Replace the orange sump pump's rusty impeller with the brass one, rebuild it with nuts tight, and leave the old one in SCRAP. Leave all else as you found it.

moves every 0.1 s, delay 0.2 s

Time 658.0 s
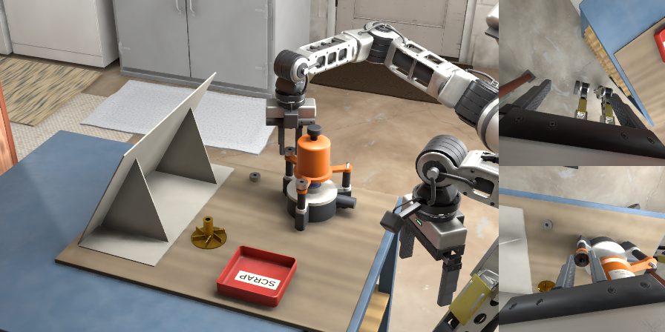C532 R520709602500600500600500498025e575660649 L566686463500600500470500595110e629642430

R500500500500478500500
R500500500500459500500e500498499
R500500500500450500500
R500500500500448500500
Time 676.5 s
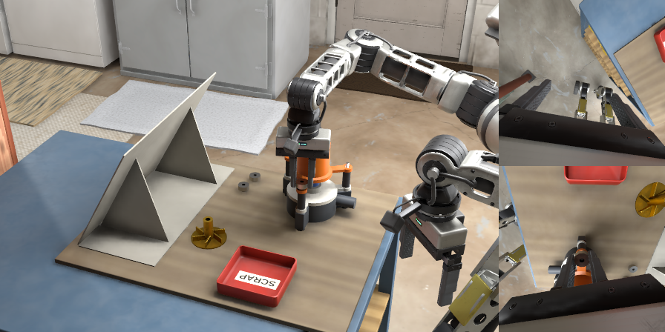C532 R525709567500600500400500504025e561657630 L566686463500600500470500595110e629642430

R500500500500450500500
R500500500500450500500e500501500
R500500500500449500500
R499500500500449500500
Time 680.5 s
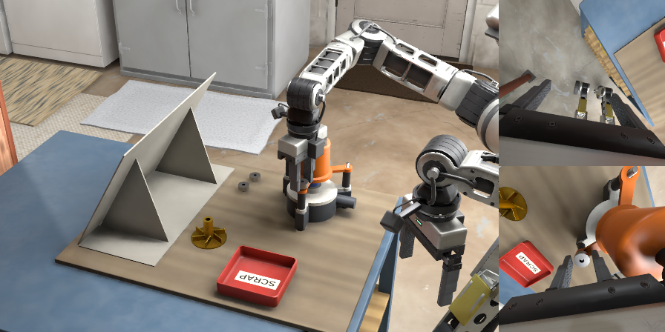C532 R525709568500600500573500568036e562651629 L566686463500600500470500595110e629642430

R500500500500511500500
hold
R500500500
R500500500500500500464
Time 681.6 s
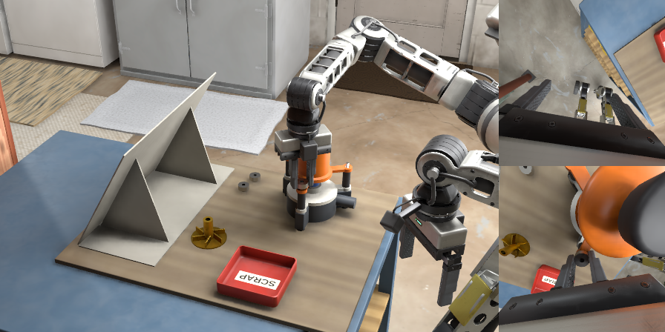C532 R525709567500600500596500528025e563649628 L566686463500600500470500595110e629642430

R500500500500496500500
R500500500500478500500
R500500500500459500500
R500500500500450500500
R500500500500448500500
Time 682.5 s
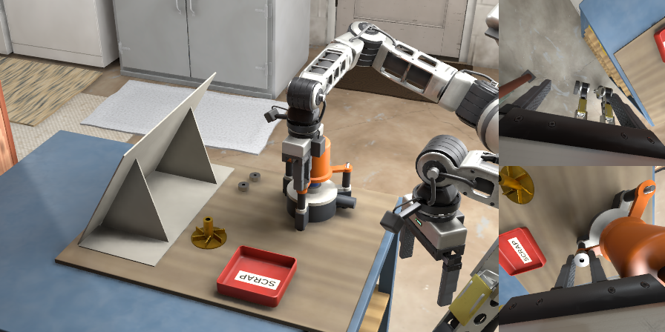C532 R525709567500600500537500593025e562653629 L566686463500600500470500595110e629642430

R500500500500448500500
R500500500500448500500
R500500500500448500500e500502501
R500500500500448500500
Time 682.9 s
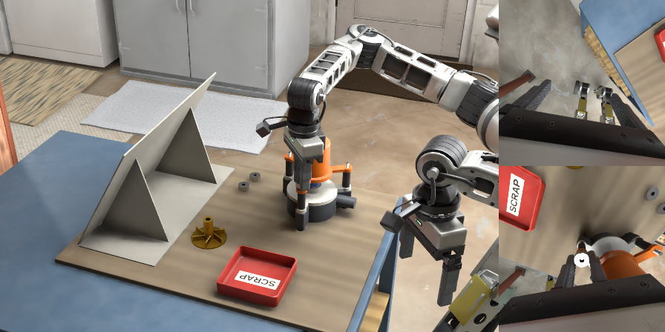C532 R525709567500600500461500592025e562655630 L566686463500600500470500595110e629642430

R500500500500448500500
R500500500500448500500
R500500500500448500500
R500500500500448500500e499503500
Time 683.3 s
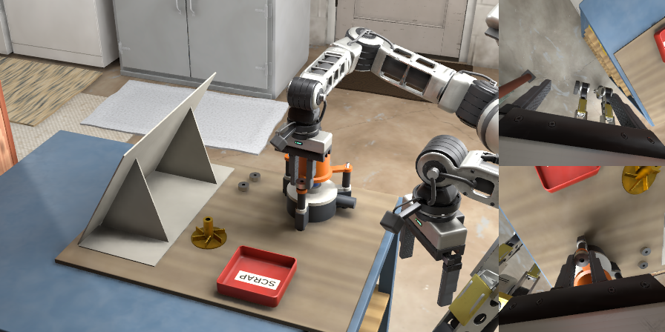C532 R525709567500600500407500537025e561656630 L566686463500600500470500595110e629642430

R500500500500448500500
R500500500500448500500
R500500500500448500500e499502499
R500500500500448500500
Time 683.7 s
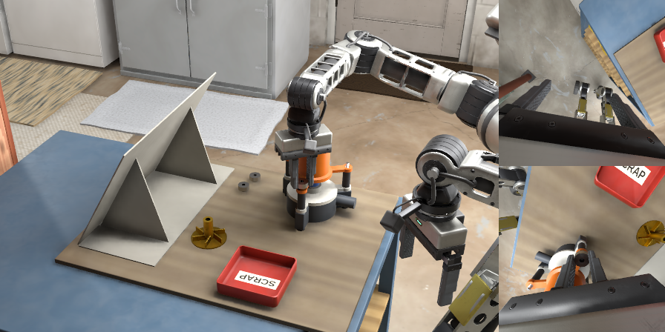C532 R525709567500600500408500461025e561658630 L566686463500600500470500595110e629642430

R500500500500448500500
R500500500500448500500
R500500500500448500500e499501499
R500500500500451500500
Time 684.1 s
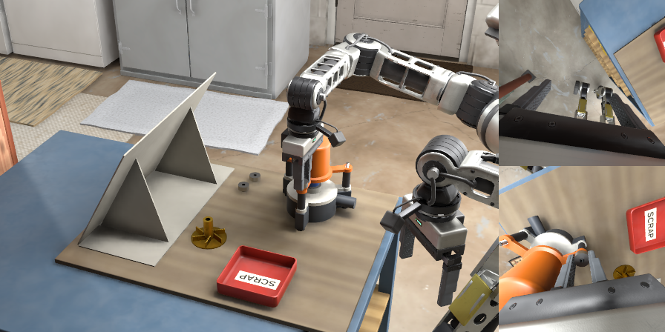C532 R525709567500600500463500407025e560660630 L566686463500600500470500595110e629642430

R500500500500469500500
hold
hold
hold
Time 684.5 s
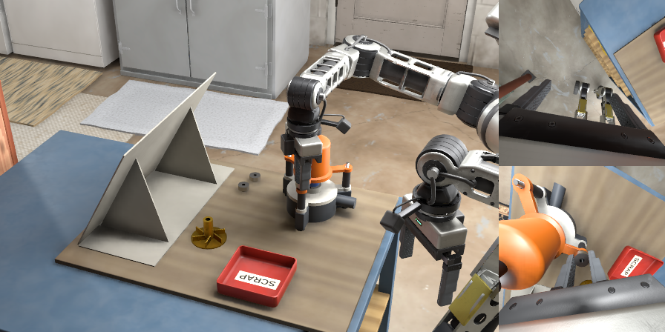C532 R525709567500600500527500404025e560661630 L566686463500600500470500595110e629642430

R500500500500500500511
hold
hold
hold
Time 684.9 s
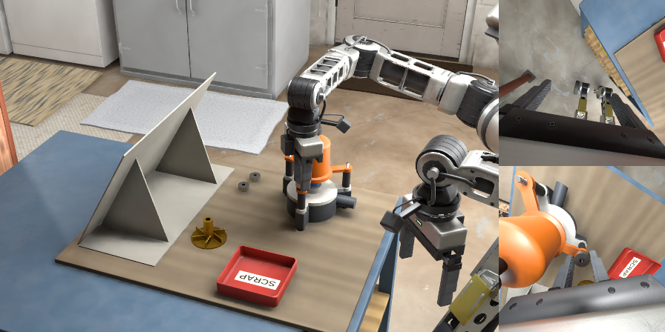C532 R525709567500600500528500404036e560661630 L566686463500600500470500595110e629642430

R500500500500512500500
R500500500500533500500
R500500500500547500500
R500500500500551500500e501494499
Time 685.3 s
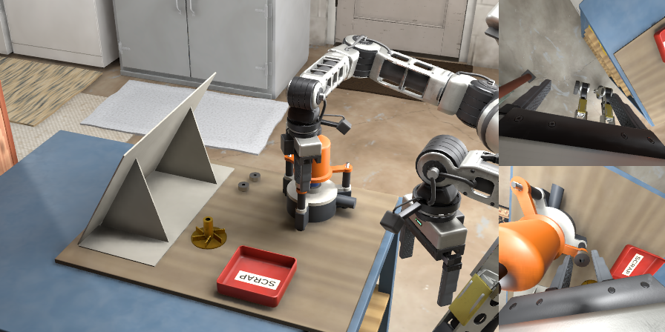C532 R525709567500600500514500401036e560661630 L566686463500600500470500595110e629642430

R500500500500552500500
R500499500500552500500
R500500500500552500500
R500500500500552500500
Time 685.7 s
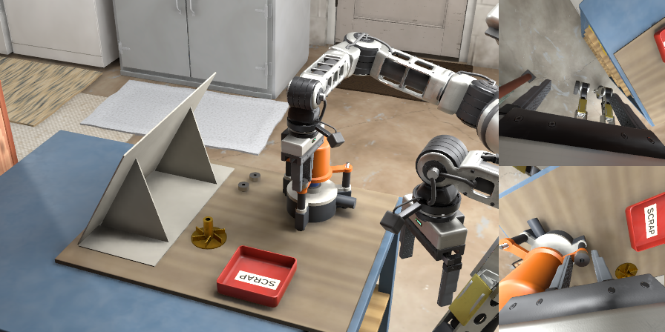C532 R525709567500600500441500419036e561659630 L566686463500600500470500595110e629642430

R500500500500552500500e501494499
R500500500500552500500
R500500500500552500500
R500500500500552500500
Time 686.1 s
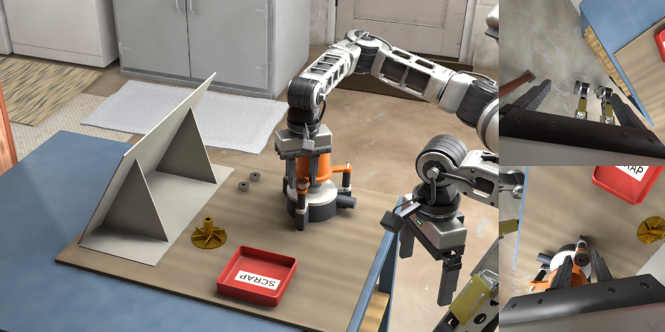C532 R525709568500600500401500484036e561658630 L566686463500600500470500595110e629642430

R500500500500552500500e501494498
R500500500500552500500
R500500500500552500500
R500500500500552500500
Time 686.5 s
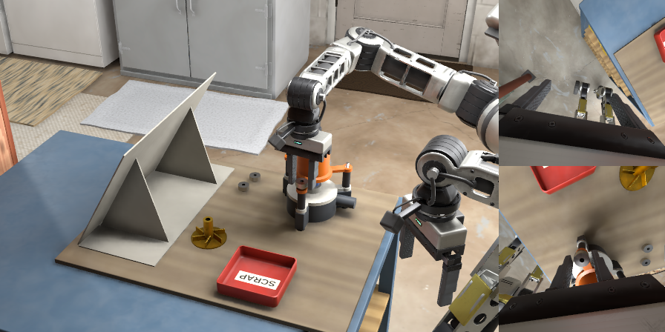C532 R525709567500600500419500559036e561656630 L566686463500600500470500595110e629642430

R500500500500551500500
R500500500500551500500e502493499
R500500500500552500500
R500499500500552500500
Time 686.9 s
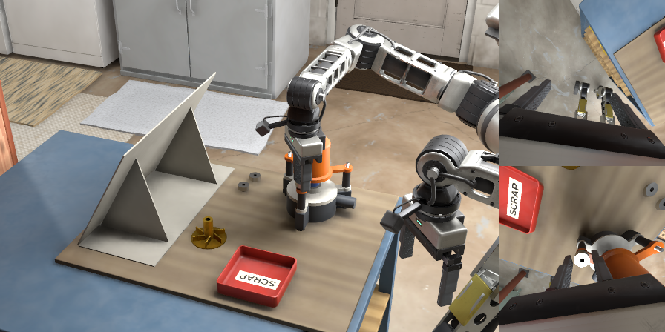C532 R525709567500600500484500599036e562655630 L566686463500600500470500595110e629642430

R500500500500552500500
R500500500500552500500
R500500500500552500500e502492498
R500500500500552500500
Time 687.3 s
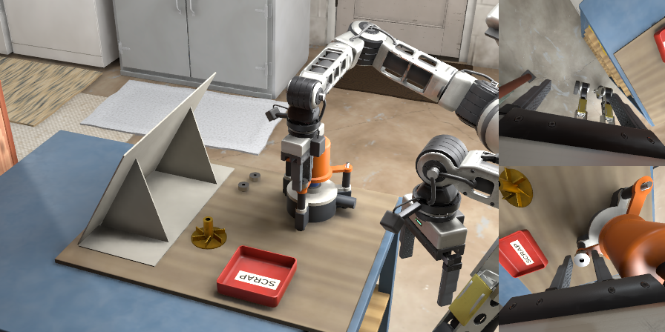C532 R525709568500600500558500581036e562652629 L566686463500600500470500595110e629642430

R500500500500540500500
R500500500500519500500
R500500500500505500500
hold
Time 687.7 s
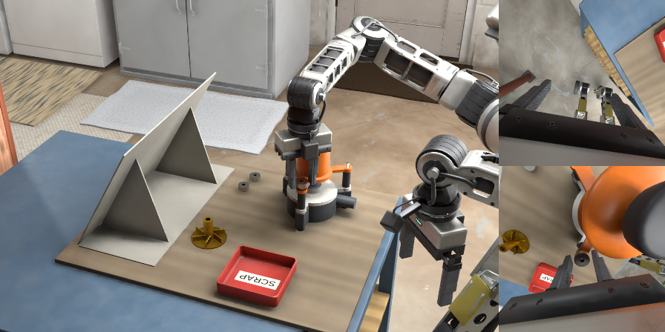C532 R525709567500600500596500529036e563650629 L566686463500600500470500595110e629642430

hold
R500500500500500500464
hold
hold
hold
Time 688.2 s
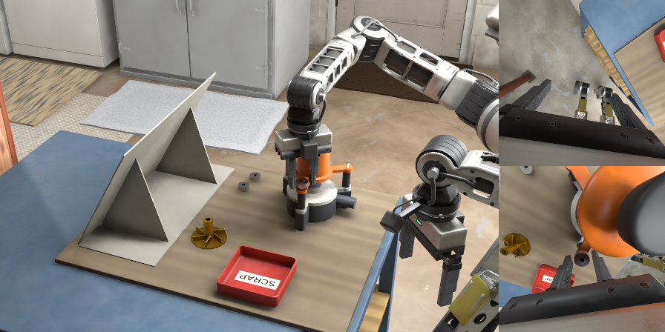C532 R525709567500600500596500528031e563649629 L566686463500600500470500595110e629642430

R500500500500488500500
R500500500500467500500
R500500500500453500500
R500500500500449500500
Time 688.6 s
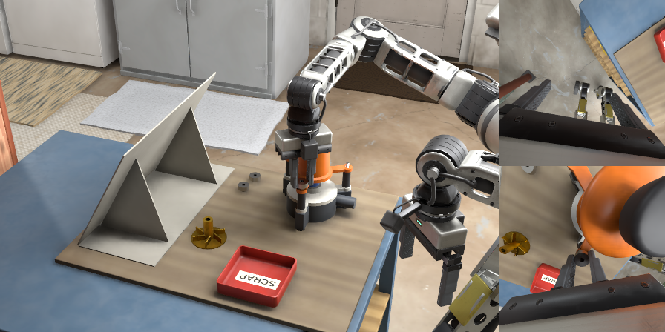C532 R525709567500600500594500534025e563650629 L566686463500600500470500595110e629642430

R500500500500448500500e499503500
R500500500500448500500
R500500500500448500500
R500500500500448500500
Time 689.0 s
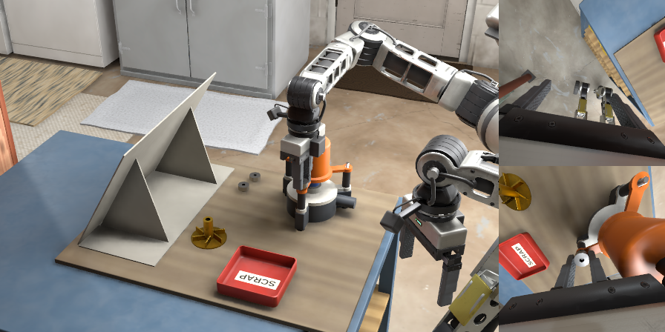C532 R525709567500600500546500589025e562652629 L566686463500600500470500595110e629642430

R500500500500448500500
R500500500500448500500e499502500
R500500500500448500500
R500500500500448500500
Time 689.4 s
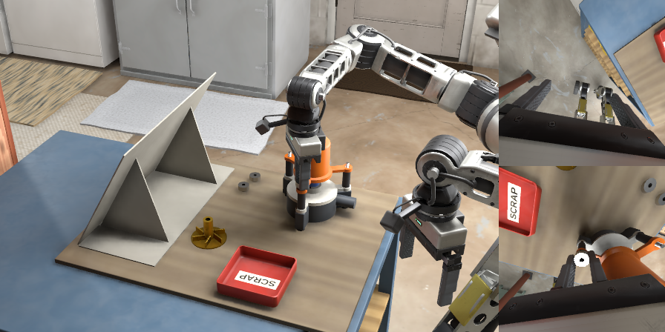C532 R525709567500600500470500595025e562655630 L566686463500600500470500595110e629642430

R500500500500448500500
R500500500500448500500
R500500500500448500500e500502501
R500500500500448500500
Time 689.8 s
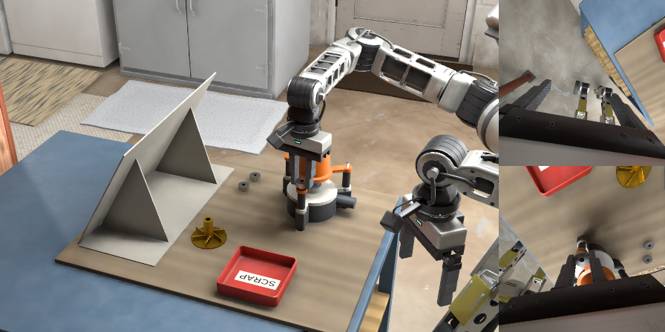C532 R525708567500600500411500546025e561656630 L566686463500600500470500595110e629642430

R500500500500448500500
R500500500500448500500
R500500500500448500500e500502501
R500500500500448500500
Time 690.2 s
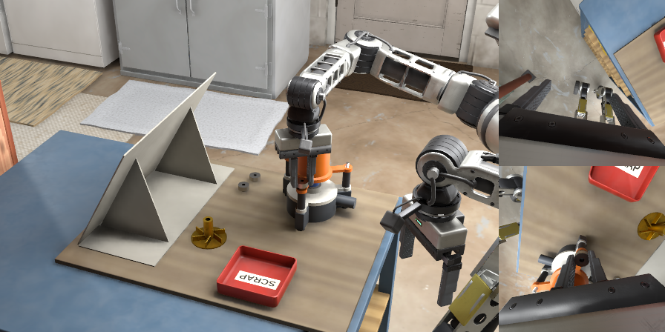C532 R525708567500600500405500470025e561658630 L566686463500600500470500595110e629642430

R500500500500448500500
R500500500500448500500
R500500500500448500500e499502499
R500500500500448500500
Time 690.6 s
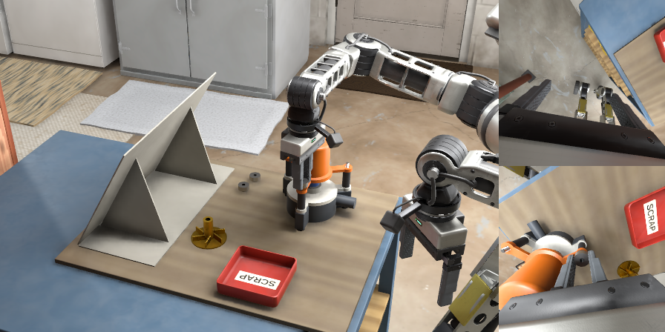C532 R525708567500600500454500411025e560660630 L566686463500600500470500595110e629642430

R500500500500448500500
R500500500500447500500
R500500500500459500500e500500500
R500500500500481500500
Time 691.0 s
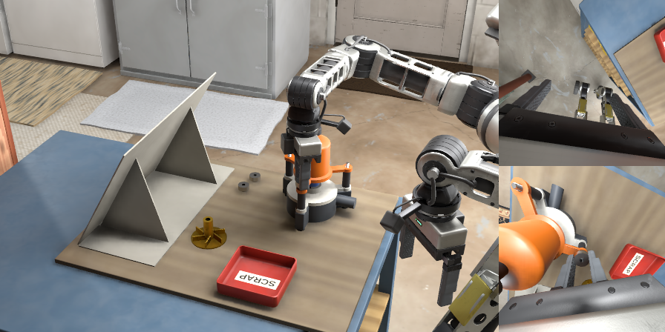C532 R525708567500600500530500405025e560661630 L566686463500600500470500595110e629642430

R500500500500495500500
hold
hold
R500500500500500500511
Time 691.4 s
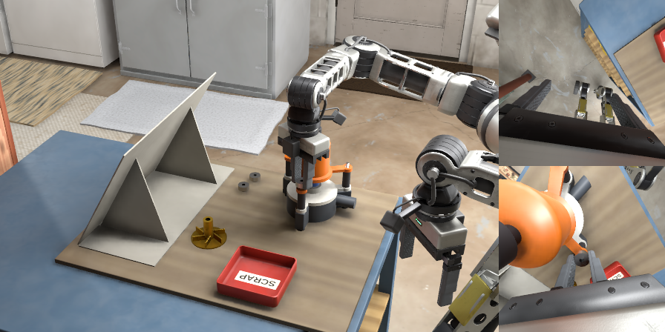C532 R525708567500600500563500422025e560661630 L566686463500600500470500595110e629642430

hold
hold
hold
R500500500500512500500
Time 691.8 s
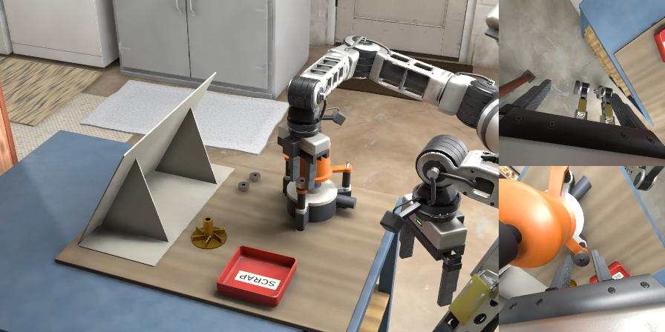C532 R525708567500600500563500422036e560661630 L566686463500600500470500595110e629642430

R500500500500533500500
R500500500500547500500
R500500500500551500500
R500500500500552500500e501495500
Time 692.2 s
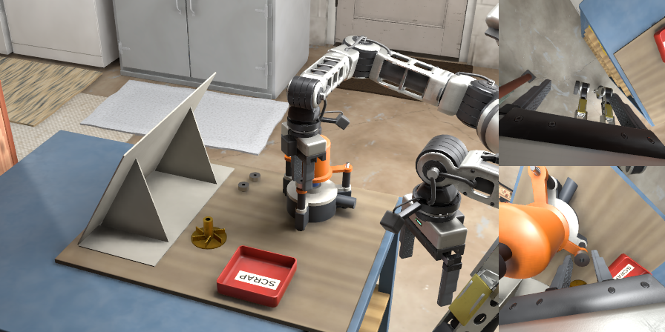C532 R525708567500600500535500406036e560661630 L566686463500600500470500595110e629642430

R500500500500552500500
R500500500500552500500
R500500500500552500500
R500500500500552500500e502494500
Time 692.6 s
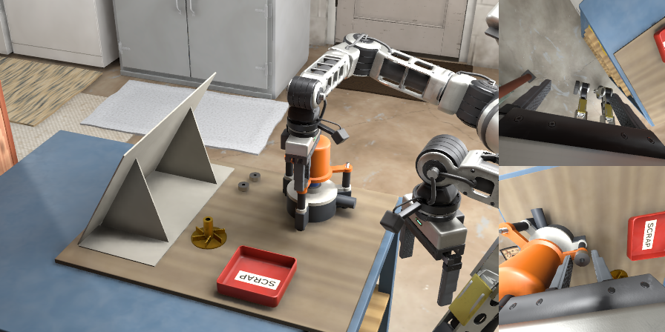C532 R525708568500600500459500409036e560660630 L566686463500600500470500595110e629642430

R500500500500552500500
R500499500500552500500
R500500500500552500500
R500500500500552501500
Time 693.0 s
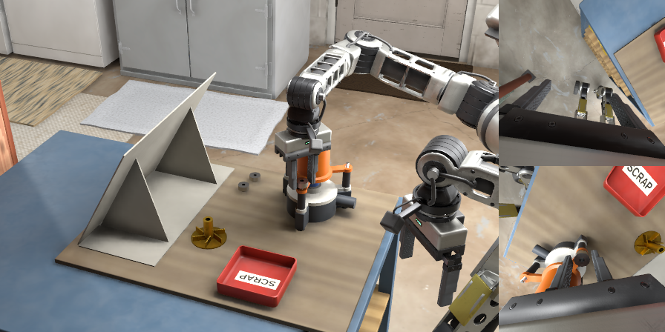C532 R525708568500600500406501465036e561658630 L566686463500600500470500595110e629642430

R500500500500552501500e502494501
R500500500500552500500
R500500500500552500500
R499500500500552500500
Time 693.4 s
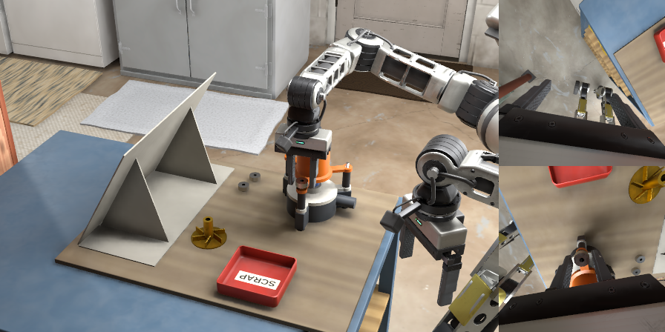C532 R525708568500600500409500542036e561656630 L566686463500600500470500595110e629642430

R500500500500552500500e502494500
R500500500500552500500
R500500500500552500500
R500500500500552500500
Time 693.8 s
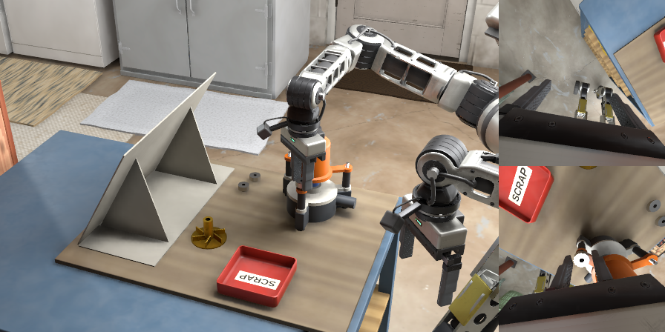C532 R525708568500600500465500594036e562654630 L566686463500600500470500595110e629642430

R500500500500552500500e502493499
R500500500500552500500
R500500500500552500500
R500500500500551500500
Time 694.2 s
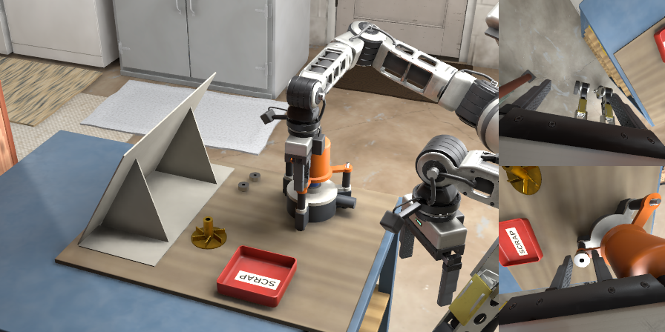C532 R525708568500600500542500591036e562652629 L566686463500600500470500595110e629642430

R500500500500551500500
R500500500500552500500e502492497
R500500500500552500500
R500499500500540500500
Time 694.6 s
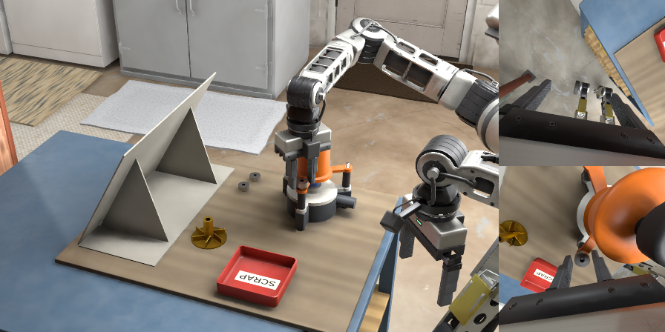C532 R525709568500600500594500535036e563651629 L566686463500600500470500595110e629642430

R501500500500520499500
hold
hold
R500500500500499500464
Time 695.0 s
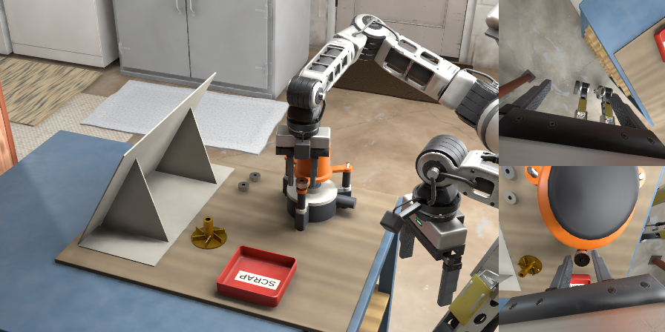C532 R525708567500600500599500489036e564648628 L566686463500600500470500595110e629642430

hold
hold
hold
R500500500500496500500
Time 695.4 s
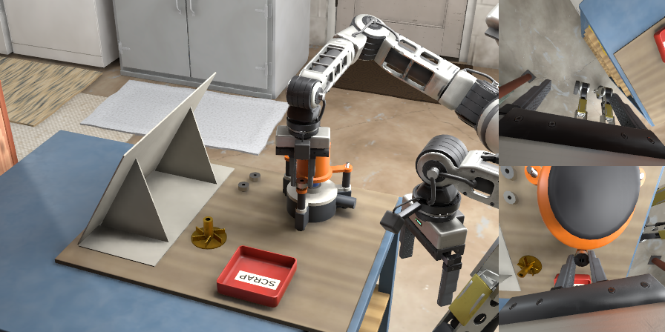C532 R525708567500600500599500489025e563648628 L566686463500600500470500595110e629642430

R500500500500477500500
R500500500500457500500
R500500500500448500500
R500500500500446501500e499504501
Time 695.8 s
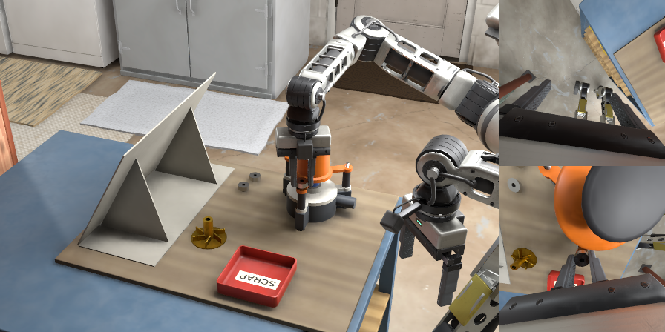C532 R525708567500600500599500513025e563649628 L566686463500600500470500595110e629642430

R500500500500446500500
R500500500500446500500
R500500500500446500500
R500500500500446500500e499503501
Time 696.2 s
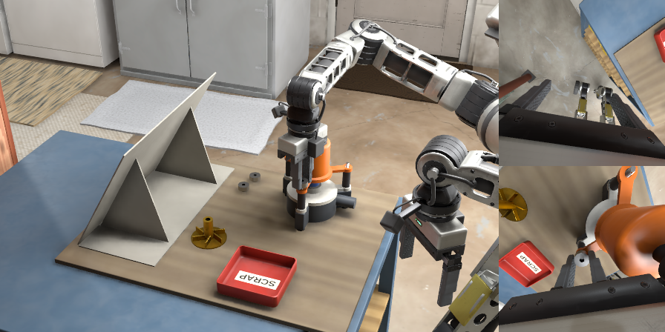C532 R525708567500600500559500581025e562651629 L566686463500600500470500595110e629642430

R500500500499446500500
R500500500500445500500
R500500500500445500500
R500500500499446500500
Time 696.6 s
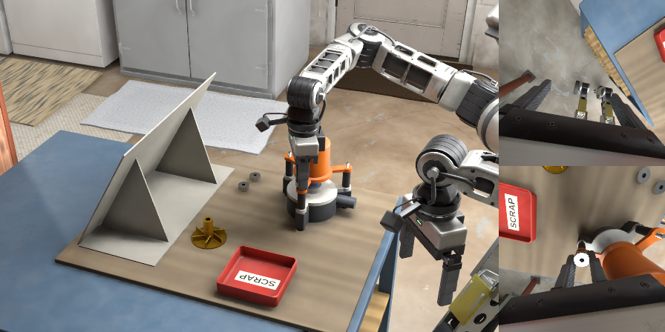C532 R525708567500600500481500598025e562653629 L566686463500600500470500595110e629642430

R500500500500446500500e500502501
R500500500500446500500
R500500500500445500500
R500500500500445500500
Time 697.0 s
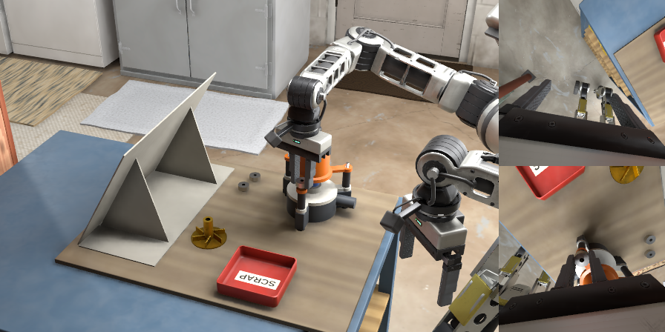C532 R525708567500600500415500553025e561656630 L566686463500600500470500595110e629642430

R500500500500446499500
R500500500500446499500e500502501
R500500500500446500500
R500499500500446500500
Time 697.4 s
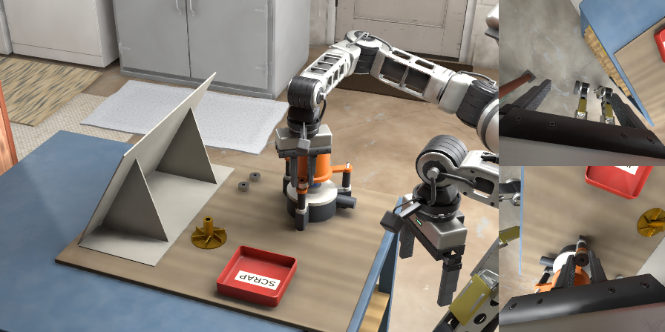C532 R525708567500600500403500474025e561658630 L566686463500600500470500595110e629642430

R500499500500445499500
R500498500500445500500e499501499
R500499500500446500500
R500499500500450500500
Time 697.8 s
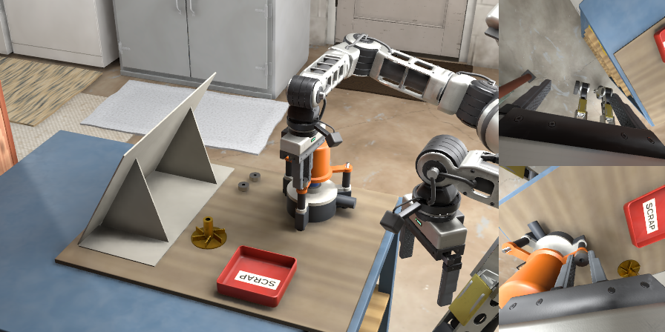C532 R525708568500600500453500412025e560660630 L566686463500600500470500595110e629642430

R500500500500468500500
hold
hold
hold
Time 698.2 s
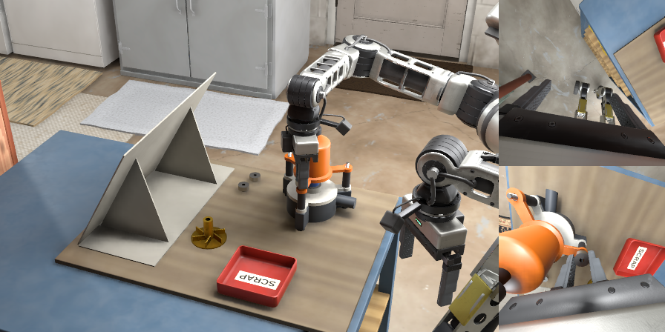C532 R525708567500600500510500400025e560660630 L566686463500600500470500595110e629642430

R501490499500502500500
R504480498500506500500
R513478495500522500500
R523484492500538500500e504487500
